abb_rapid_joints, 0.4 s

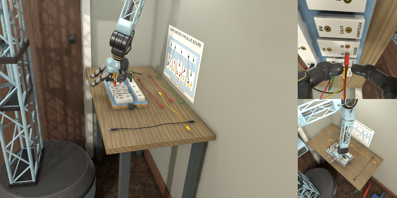R joints 13 79 -14 118 -82 -39 -124, 420 -71 84, -3 45 -89, -100 -7 -1, 14, tips 0 -20 158, 30 121 160, 0 17 160, -30 117 163. Torso joints 899. Camera 265 -1342 616, 24 86 -44, 97 -23 8
MoveAbsJ [12.8,79.0,-13.5,118.1,-82.4,-38.8,-124.1], vmax, fine, tool0;
g_MoveTo 13.9;
Set_thumb [0.0,-19.9,157.9];
Set_index [30.3,120.8,160.5];
Set_middle [0.0,17.3,160.4];
Set_ring [-30.3,117.2,163.5];
Set_torso [898.8];

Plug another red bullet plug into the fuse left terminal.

g_MoveTo 5.7;
Set_thumb [0.0,-14.8,157.7];
Set_index [30.3,124.0,157.8];
Set_middle [0.0,12.3,160.4];
Set_ring [-30.3,124.3,156.8];
